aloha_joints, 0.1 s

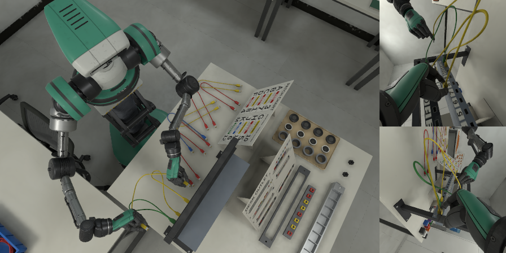R joints 48 46 -11 75 98 -77 -124, 636 -329 226, 79 21 -58, -25 97 0, 2, tips 16 35 124, 16 59 126, 6 46 62, -10 43 56, -22 42 50. L joints 65 11 -54 92 25 -59 -35, 633 -80 240, 79 14 -60, -18 98 -1, 2, tips 15 -36 124, 16 -60 126, 7 -45 63, -10 -43 56, -22 -42 51. Torso joints 228. Base. Camera 756 -168 1310, -26 25 -93, 70 71 0
[1.131, 0.200, -0.948, 1.601, 0.440, -1.035, -0.611, 0.02, 0.015, -0.036, 0.124, 0.016, -0.060, 0.126, 0.007, -0.045, 0.063, -0.010, -0.043, 0.056, -0.022, -0.042, 0.051, 0.835, 0.795, -0.187, 1.300, 1.713, -1.341, -2.164, 0.02, 0.016, 0.035, 0.124, 0.016, 0.059, 0.126, 0.006, 0.046, 0.062, -0.010, 0.043, 0.056, -0.022, 0.042, 0.050, 0.228, 0.000, 0.000, 0.000]

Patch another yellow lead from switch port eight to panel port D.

[1.079, 0.200, -0.970, 1.556, 0.402, -0.954, -0.608, 0.00, 0.016, -0.045, 0.122, 0.018, -0.050, 0.123, 0.007, -0.045, 0.063, -0.010, -0.043, 0.056, -0.021, -0.042, 0.051, 0.836, 0.796, -0.187, 1.301, 1.712, -1.341, -2.162, 0.00, 0.016, 0.045, 0.121, 0.017, 0.049, 0.123, 0.006, 0.046, 0.062, -0.010, 0.043, 0.056, -0.022, 0.042, 0.050, 0.228, 0.000, 0.000, 0.000]
